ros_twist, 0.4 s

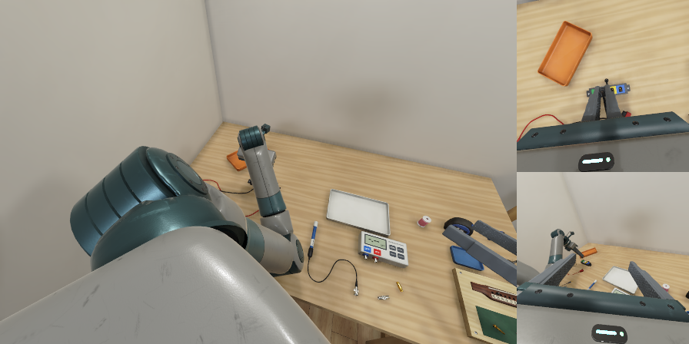R 575 -14 342, 18 95 -26, 88 -27 -38, 128. L 447 547 97, 30 22 -93, 59 -81 0, 12. Camera 99 64 763, 37 54 -75, 82 -57 0

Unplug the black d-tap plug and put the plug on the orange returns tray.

right_twist: {linear: {x: 0.000, y: 0.000, z: 0.000}, angular: {x: 0.00, y: 0.00, z: 0.00}}
right_gripper: {position: 0.128}
left_twist: {linear: {x: 0.042, y: 0.166, z: 0.017}, angular: {x: 0.04, y: -0.03, z: 0.35}}
left_gripper: {position: 0.000}
